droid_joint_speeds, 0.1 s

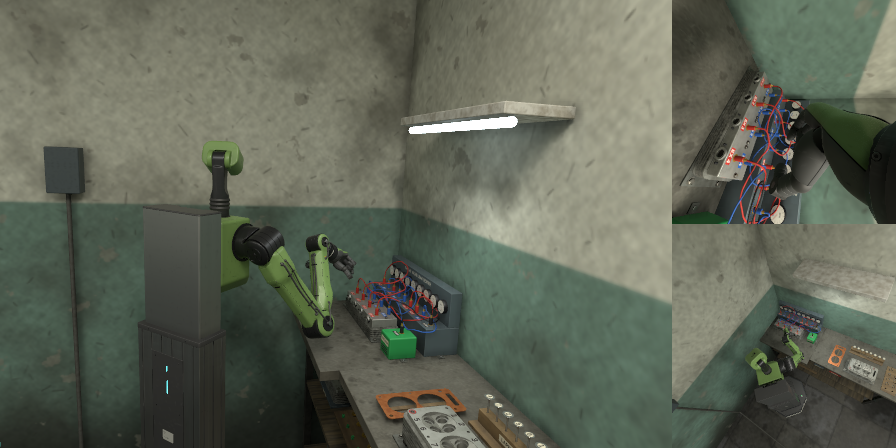R joints 22 21 144 -112 -37, 469 -299 1039, 29 -68 -67, 92 39 1, 25, tips 17 19 107, 16 75 108, 6 44 74, -10 40 66. Torso joints 666. Base. Camera -1016 -1001 1513, 87 46 -16, 48 -88 5

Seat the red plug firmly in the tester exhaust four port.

done
